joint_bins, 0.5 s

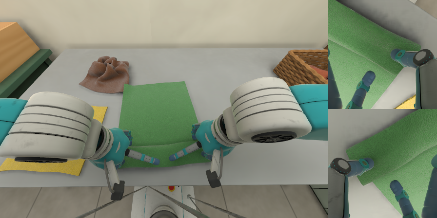R joints 32 34 -78 116 30 -80 62, 261 -106 54, 12 12 -99, 90 40 16, 36, tips 0 -24 123, 93 0 111, 0 25 123, -92 0 112. L joints 31 34 -80 119 26 -83 74, 241 109 54, 14 -10 -99, -95 27 -16, 35, tips 0 24 123, 96 0 109, 0 -24 123, -90 0 114. Torso joints 590. Base. Head 0 54. Camera 149 0 394, 58 0 -81, 0 -100 0

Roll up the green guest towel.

115 128 116 133 103 130 134 61 128 130 127 128 128 128 128 124 127 128 128 129 114 124 117 129 101 127 139 65 128 128 128 128 128 128 128 129 128 126 128 126 128 128 128 128 128 128
